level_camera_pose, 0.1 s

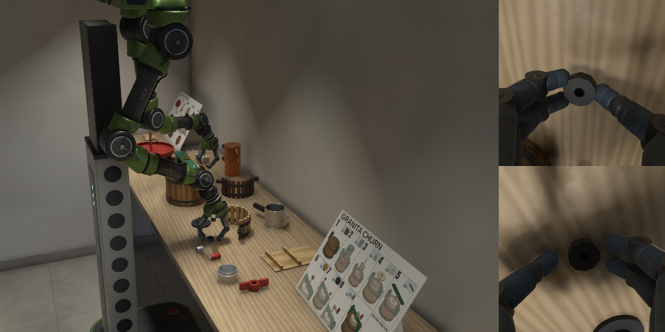R -130 931 1766, -15 99 -1, -99 -15 -5, 42, tips 0 -30 145, 12 29 146, -12 29 146. L -199 889 2436, -14 99 -4, 94 14 30, 20, tips 0 19 144, 12 -19 146, -12 -18 146. Base. Camera 1753, 1 34 94, 100 -2 0
R468733691485599499401485495042t500500500i500500500m500500500 L450722859486599496594514530020t500500500i500500500m500500500 B500500500

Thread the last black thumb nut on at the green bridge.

R468733691485599499401485495041t500502500i500499500m500498500 L450722859486599496594514530005t500492498i500510497m500506498
